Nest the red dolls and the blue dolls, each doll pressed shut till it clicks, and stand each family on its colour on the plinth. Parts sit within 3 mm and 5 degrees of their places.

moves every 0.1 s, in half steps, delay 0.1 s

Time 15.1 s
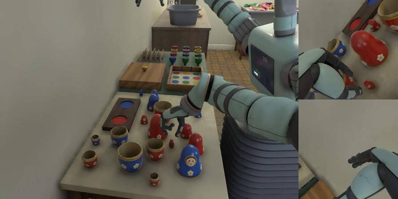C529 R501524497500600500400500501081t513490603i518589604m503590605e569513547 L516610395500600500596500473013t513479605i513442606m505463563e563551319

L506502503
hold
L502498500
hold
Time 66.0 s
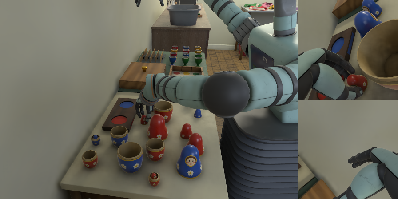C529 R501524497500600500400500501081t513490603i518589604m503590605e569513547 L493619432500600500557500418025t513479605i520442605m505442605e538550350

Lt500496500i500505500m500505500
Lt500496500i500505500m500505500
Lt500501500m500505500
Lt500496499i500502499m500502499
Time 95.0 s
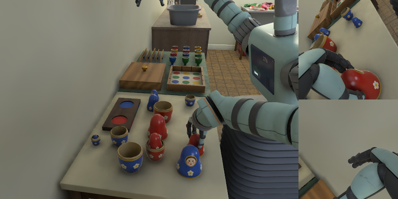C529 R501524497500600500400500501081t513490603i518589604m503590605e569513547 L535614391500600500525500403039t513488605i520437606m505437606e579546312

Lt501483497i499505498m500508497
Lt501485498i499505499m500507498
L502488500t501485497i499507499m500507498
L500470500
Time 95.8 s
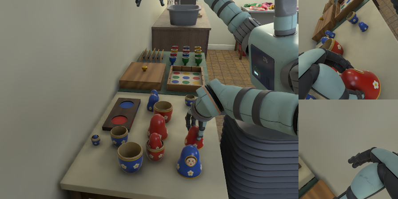C529 R501524497500600500400500501081t513490603i518589604m503590605e569513547 L533604390500600500525500403036t513486604i520437605m505438605e580542312

L423434487t501481496i499509498m500510497e464488518
L413444483500498500500t501480496i499510498
L415458484
L427472487
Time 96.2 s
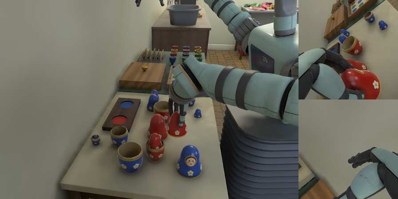C529 R501524497500600500400500501081t513490603i518589604m503590605e569513547 L514589387500600500525500403036t513486605i520438605m505438605e571540317

L445488489
L467504492
L484510496
L494508499
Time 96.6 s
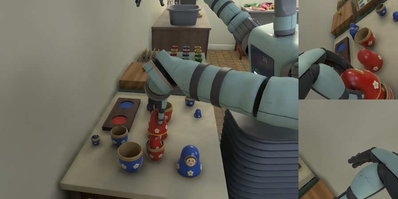C529 R501524497500600500400500501081t513490603i518589604m503590605e569513547 L503587385500600500525500403036t513486605i520438605m505438605e566542319

hold
L502500500
hold
hold
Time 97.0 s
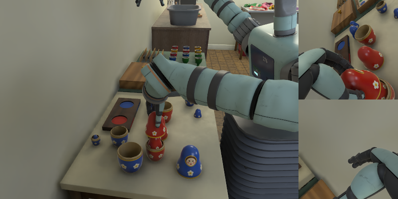C529 R501524497500600500400500501081t513490603i518589604m503590605e569513547 L502589385500600500526500403036t513486605i520438605m505438605e565543319

hold
L504518502
L503540504
L503548504
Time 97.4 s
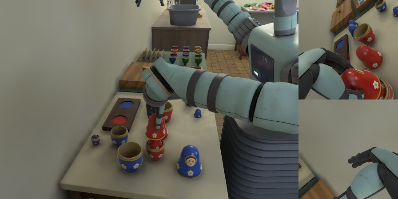C529 R501524497500600500400500501081t513490603i518589604m503590605e569513547 L502593385500600500526500403036t513486605i520438605m505438605e565544319

L502546500
L502530500
L502512500
L504506500
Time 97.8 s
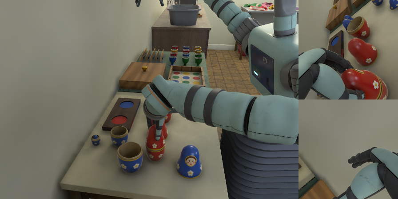C529 R501524497500600500400500501081t513490603i518589604m503590605e569513547 L502601385500600500526500403036t513486605i520438605m505438605e564547319

L502506500
L502508500
L502510500
hold
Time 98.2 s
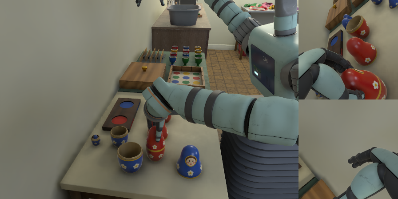C529 R501524497500600500400500501081t513490603i518589604m503590605e569513547 L502602385500600500526500403036t513486605i520438605m505438605e564548319

L502508500
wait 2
L502488498
L502466500
L501436504e501470504
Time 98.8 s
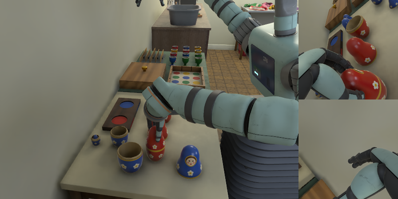C529 R501524497500600500400500501081t513490603i518589604m503590605e569513547 L502601385500600500526500403036t513487605i520438605m505439605e564548319

L507416511
L510408533
L513414558
L516436583
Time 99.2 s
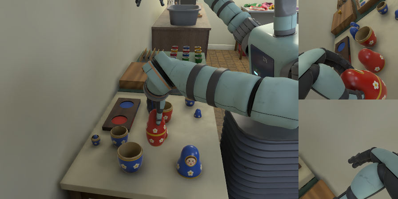C529 R501524497500600500400500501081t513490603i518589604m503590605e569513547 L503583390500600500526500403036t513487605i520438605m505439605e563539322

L520460599500502500500
L521476605
L521484607e449484554
L523492608e450482560
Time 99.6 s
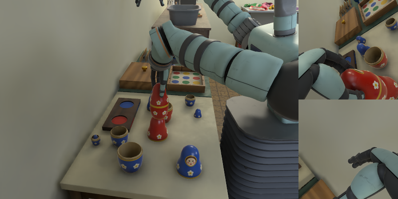C529 R501524497500600500400500501081t513490603i518589604m503590605e569513547 L507576412500600500525500403036t513487605i520438605m505439605e553535332

L524498604e454484565
L519510589
L514522566
L509526537
